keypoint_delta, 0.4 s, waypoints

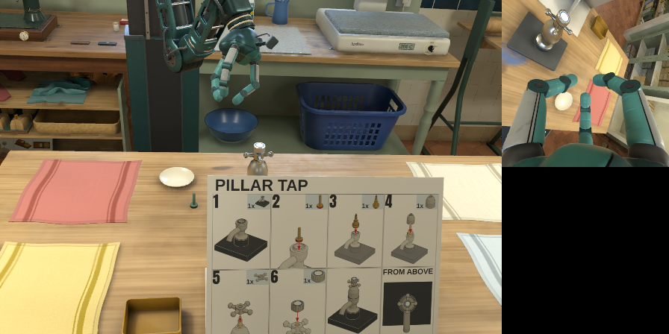R -23 441 950, -22 70 -68, -93 -36 -6, 30, tips 0 -23 153, 20 11 152, -20 12 152. Base. Camera 716, 4 55 83, 100 -7 0

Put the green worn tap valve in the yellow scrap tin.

R500601500504502500496499500t500500500i500500500m500501500 B500500500
